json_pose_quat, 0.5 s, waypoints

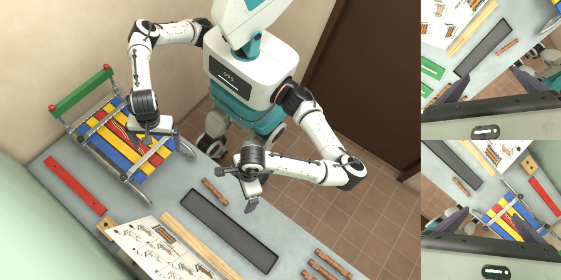R 499 0 329, 0 0 -100, 64 -77 0, 128. L 400 301 273, 0 0 -100, -50 -86 0, 128. Base. Camera 723 447 1255, -35 -32 -88, -70 72 2
{"right": {"position": [0.499, 0.000, 0.329], "rotation": [0.001, -0.939, -0.343, 0.001], "gripper": 0.128}, "left": {"position": [0.400, 0.301, 0.273], "rotation": [0.001, 0.966, -0.260, 0.001], "gripper": 0.128}, "base": [0.000, 0.000, 0.000]}

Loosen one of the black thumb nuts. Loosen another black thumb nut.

{"left": {"position": [0.400, 0.300, 0.273]}, "base": [0.018, 0.000, 0.024]}
